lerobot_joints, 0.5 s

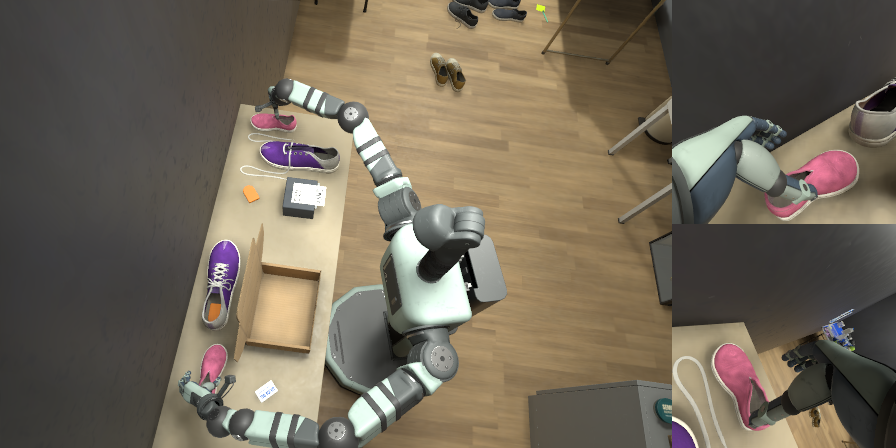R joints 135 69 24 52 62 6 -28, 391 -743 1038, 0 1 -100, 13 -99 -1, 76, tips 13 -5 105, 18 83 106, 3 84 105, -10 84 102. L joints 101 32 58 61 21 -28 -44, 665 155 1024, -14 -48 -87, -96 27 0, 71, tips 13 3 104, 18 -82 105, 3 -81 105, -10 -82 102. Torso joints 803. Base. Camera 431 290 2364, -14 -38 -91, -99 14 9
{"right_j1.pos": 134.8, "right_j2.pos": 69.2, "right_j3.pos": 23.7, "right_j4.pos": 51.5, "right_j5.pos": 62.2, "right_j6.pos": 5.8, "right_j7.pos": -28.5, "right_grip.pos": 94, "right_thumb_x.pos": 12.6, "right_thumb_y.pos": -5.1, "right_thumb_z.pos": 104.8, "right_index_x.pos": 17.7, "right_index_y.pos": 83.4, "right_index_z.pos": 105.7, "right_middle_x.pos": 3.4, "right_middle_y.pos": 83.6, "right_middle_z.pos": 105.2, "right_ring_x.pos": -10.5, "right_ring_y.pos": 84.5, "right_ring_z.pos": 102.2, "left_j1.pos": 101.4, "left_j2.pos": 32.3, "left_j3.pos": 57.6, "left_j4.pos": 61.4, "left_j5.pos": 20.5, "left_j6.pos": -28.1, "left_j7.pos": -43.8, "left_grip.pos": 89, "left_thumb_x.pos": 12.7, "left_thumb_y.pos": 2.6, "left_thumb_z.pos": 104.3, "left_index_x.pos": 17.7, "left_index_y.pos": -81.6, "left_index_z.pos": 105.1, "left_middle_x.pos": 3.5, "left_middle_y.pos": -81.4, "left_middle_z.pos": 105.2, "left_ring_x.pos": -10.4, "left_ring_y.pos": -82.2, "left_ring_z.pos": 102.1, "t1.pos": 803.5, "forward.pos": 0.0, "left.pos": 0.0, "turn_left.pos": 0.0}

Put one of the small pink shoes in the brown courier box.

{"right_j1.pos": 118.0, "right_j2.pos": 68.5, "right_j3.pos": 25.3, "right_j4.pos": 46.2, "right_j5.pos": 53.4, "right_j6.pos": 1.1, "right_j7.pos": -20.3, "right_grip.pos": 94, "right_thumb_x.pos": 12.8, "right_thumb_y.pos": -5.1, "right_thumb_z.pos": 104.9, "right_index_x.pos": 17.7, "right_index_y.pos": 82.8, "right_index_z.pos": 105.9, "right_middle_x.pos": 3.4, "right_middle_y.pos": 83.4, "right_middle_z.pos": 105.2, "right_ring_x.pos": -10.5, "right_ring_y.pos": 84.3, "right_ring_z.pos": 102.3, "left_j1.pos": 96.2, "left_j2.pos": 31.4, "left_j3.pos": 57.0, "left_j4.pos": 59.1, "left_j5.pos": 16.4, "left_j6.pos": -26.8, "left_j7.pos": -44.6, "left_grip.pos": 89, "left_thumb_x.pos": 12.9, "left_thumb_y.pos": 2.9, "left_thumb_z.pos": 104.3, "left_index_x.pos": 17.6, "left_index_y.pos": -81.7, "left_index_z.pos": 105.1, "left_middle_x.pos": 3.5, "left_middle_y.pos": -81.6, "left_middle_z.pos": 105.2, "left_ring_x.pos": -10.5, "left_ring_y.pos": -82.0, "left_ring_z.pos": 102.1, "t1.pos": 803.6, "forward.pos": 0.1, "left.pos": -0.1, "turn_left.pos": 0.0}
